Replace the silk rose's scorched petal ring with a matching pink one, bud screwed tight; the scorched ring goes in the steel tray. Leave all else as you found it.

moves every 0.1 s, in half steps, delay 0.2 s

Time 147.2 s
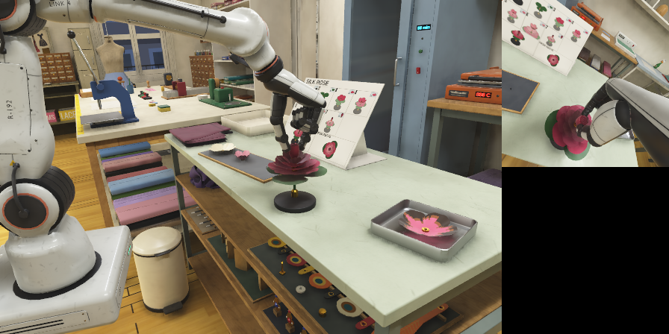C520 R521555449496600504596503528009t521546676i522588678m510564589r486561580l469559572e395474403

R496502499493554502500
R498502499495558503500
R498502499495570503500
R498502499492582504500
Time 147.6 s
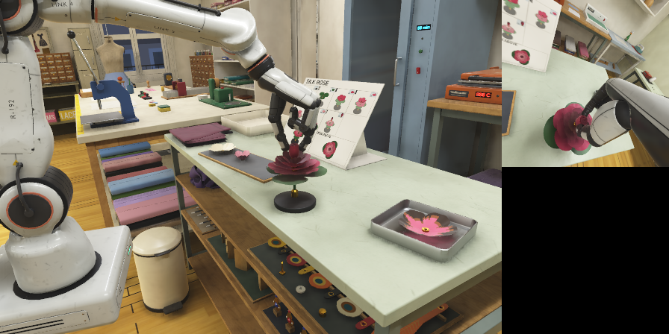C520 R521555449496600504599504487009t522546676i522588678m510564589r486561580l469559572e396474404

R498502499492588504500
R500502500492590506500
R500502500492590506500
R500502500494588506500
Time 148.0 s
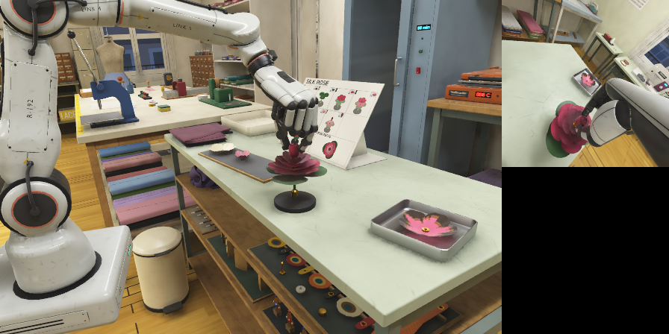C520 R521555449498600504577505436009t522546676i522588678m510564589r486561580l469559572e403475410

R500502500494578506500t501504499i500496499
R500502500496560505500t501500500i500499500
R499502497499536504500t501499500i500501500
R499502497499520504500t501498500i500501500
